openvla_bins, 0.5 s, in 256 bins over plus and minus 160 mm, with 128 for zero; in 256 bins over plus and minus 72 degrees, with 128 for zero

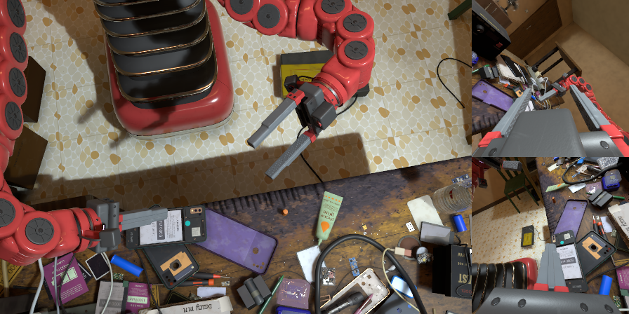R -141 105 786, 68 -6 74, -7 99 14, 0. L 48 -1 700, -69 70 -20, -37 -57 -73, 80. Camera 888, 0 -24 -97

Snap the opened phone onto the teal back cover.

122 133 135 115 120 124 127 128 128 128 128 128 128 255
